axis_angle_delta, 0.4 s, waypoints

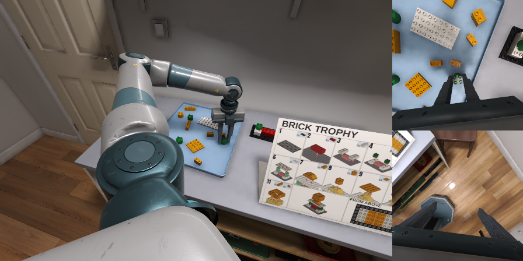R 441 -279 246, 0 0 -100, 0 -100 0, 128. L 423 566 29, 0 0 -100, 95 -32 0, 30. Base. Head 68 41. Camera 86 79 592, 28 70 -66, 93 -38 0

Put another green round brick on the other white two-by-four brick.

right position: 0.0 0.0 0.0; rotation: 0.71 -0.70 -0.12 0.1
left position: 6.6 -1.5 3.5; rotation: -0.02 0.00 -1.00 7.4; gripper: 2.0
base: 0.0 0.0 0.0
